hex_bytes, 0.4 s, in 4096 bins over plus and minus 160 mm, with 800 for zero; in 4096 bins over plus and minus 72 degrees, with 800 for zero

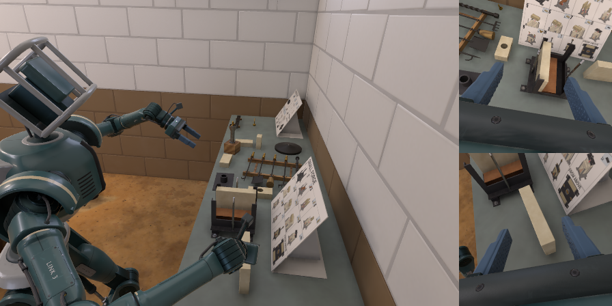R 52 611 636, 21 61 77, 97 0 -26, 69. L -133 493 1123, 83 55 -10, -12 0 -99, 83. Base. Camera 826, 1 44 90, 100 -2 0

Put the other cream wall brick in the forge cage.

71188395D8D47EB75A65782B7D874B8038067FD005800800800
